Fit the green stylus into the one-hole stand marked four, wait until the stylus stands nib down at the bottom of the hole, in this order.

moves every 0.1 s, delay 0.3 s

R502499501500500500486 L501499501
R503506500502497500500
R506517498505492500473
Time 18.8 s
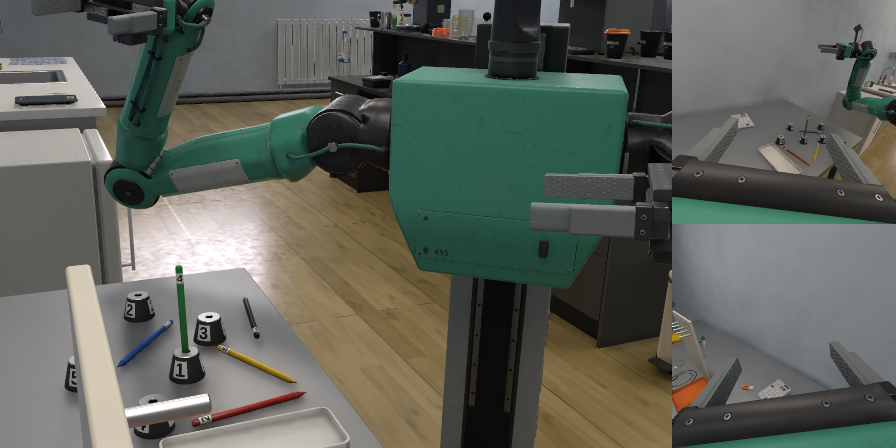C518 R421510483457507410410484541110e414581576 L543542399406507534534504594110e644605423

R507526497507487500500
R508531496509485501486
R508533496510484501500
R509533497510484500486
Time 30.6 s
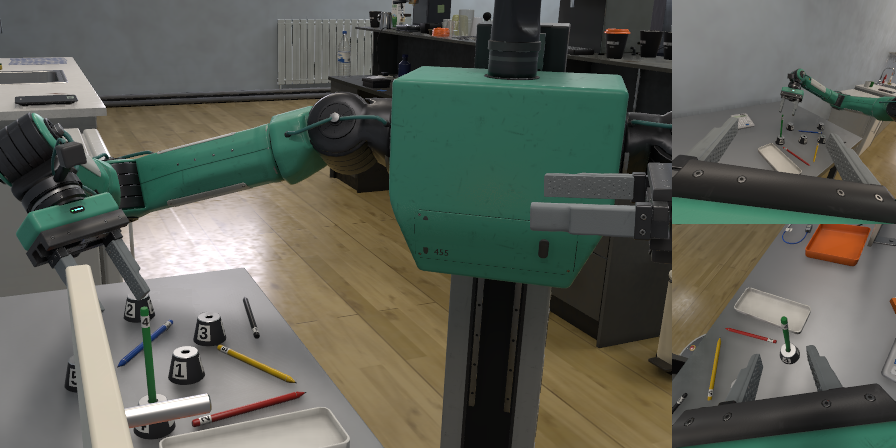C518 R441587445558572461443500418055e410583553 L543542399406507534534503594110e644605423

hold
hold
hold
hold
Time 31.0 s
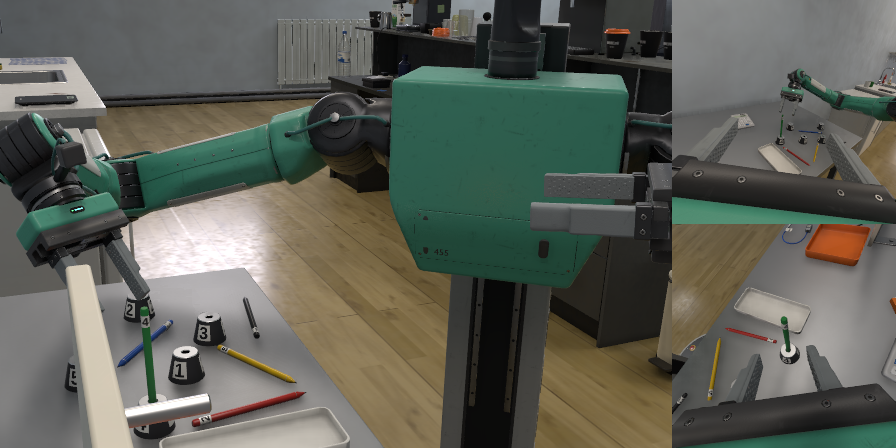C518 R441587445558572461443500418055e410583553 L543542399406507534534503594110e644605423

hold
hold
hold
hold
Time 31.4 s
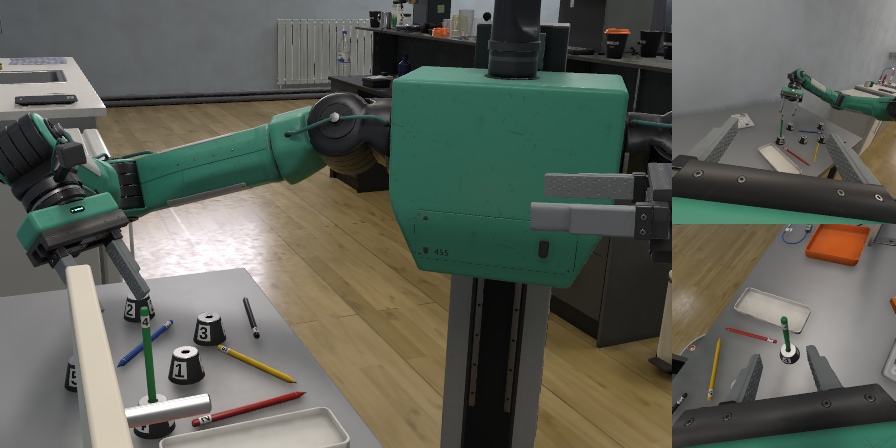C518 R441587445558572461443500418055e410583553 L543542399406507534534503594110e644605423

done
